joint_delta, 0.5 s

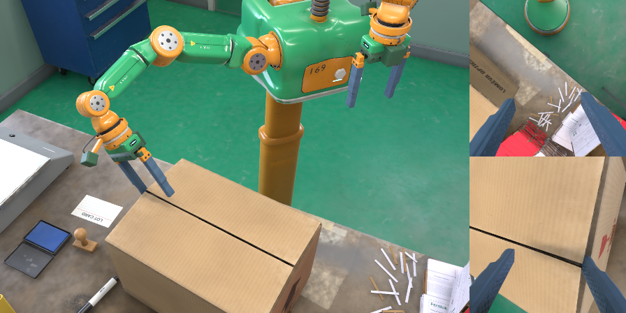R joints 10 113 -49 54 -15 80 -9, 274 -487 1122, 42 34 -84, -65 -53 -54, 80. L joints 147 -15 -127 37 -19 109 -134, 328 -25 1297, 0 0 -100, 0 100 0, 80. Torso joints 916. Camera 899 -520 1850, -66 23 -72, 34 94 -1

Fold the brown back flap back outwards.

R485523535480498539520500
